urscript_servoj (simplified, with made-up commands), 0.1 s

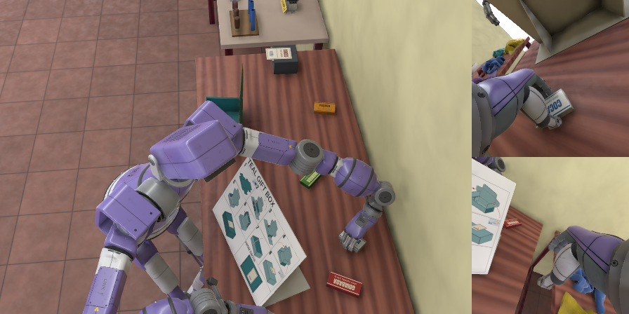R joints 96 71 -74 130 60 -49 35, 469 -159 985, 14 13 -98, 83 52 18, 68, tips 15 5 125, 21 88 125, 4 88 125, -12 89 121. L joints 92 37 -79 26 119 -89 -120, 534 340 799, 0 -2 -100, 20 98 -2, 48, tips 15 -12 125, 21 -74 125, 4 -74 125, -13 -73 122. Torso joints 427. Base. Camera 728 -597 2399, -37 50 -79, 82 57 -2
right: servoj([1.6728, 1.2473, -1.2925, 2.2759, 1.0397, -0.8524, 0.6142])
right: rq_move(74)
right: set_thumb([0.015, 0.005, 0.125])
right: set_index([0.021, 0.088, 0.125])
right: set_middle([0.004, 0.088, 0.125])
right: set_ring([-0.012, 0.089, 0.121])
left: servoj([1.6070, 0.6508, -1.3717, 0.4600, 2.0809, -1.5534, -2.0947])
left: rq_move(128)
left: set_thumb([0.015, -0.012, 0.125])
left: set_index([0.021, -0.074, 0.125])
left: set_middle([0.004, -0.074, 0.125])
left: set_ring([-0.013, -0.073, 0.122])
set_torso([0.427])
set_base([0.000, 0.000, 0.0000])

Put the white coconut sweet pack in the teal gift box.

right: servoj([1.6728, 1.2477, -1.2924, 2.2769, 1.0394, -0.8526, 0.6148])
right: set_thumb([0.015, 0.005, 0.124])
left: servoj([1.6107, 0.6719, -1.3692, 0.5017, 2.0798, -1.5503, -2.0717])
left: rq_move(174)
left: set_thumb([0.016, -0.029, 0.123])
left: set_index([0.021, -0.067, 0.124])
left: set_middle([0.004, -0.071, 0.125])
left: set_ring([-0.012, -0.070, 0.121])
set_base([0.000, 0.000, 0.0001])
